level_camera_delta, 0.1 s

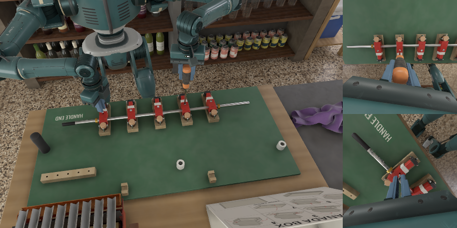R -269 738 609, 0 100 0, 34 0 94, 8. L 55 617 658, 0 100 -1, -100 0 9, 29. Base. Camera 1655, 0 79 62, 100 0 0

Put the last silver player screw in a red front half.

R500500499500500500492 L500504500500504500471
